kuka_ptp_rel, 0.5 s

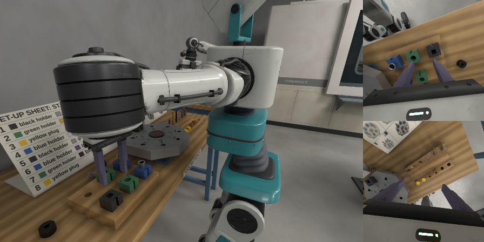R joints 110 72 -90 112 -77 100 -100, 402 -339 268, 6 5 -100, -62 -78 -8, 128. L joints 112 79 -122 125 -92 79 37, 349 344 110, 1 -1 -100, 15 99 -1, 64. Torso joints 381. Base. Camera -45 691 472, 40 -85 -35, -90 -43 2

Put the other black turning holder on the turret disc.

R: PTP_REL {A1 0.04, A2 0.00, A3 0.02, A4 0.07, A5 0.03, A6 0.04, A7 0.07}
L: PTP_REL {A1 -1.02, A2 10.27, A3 0.10, A4 0.42, A5 -3.46, A6 1.61, A7 0.14}
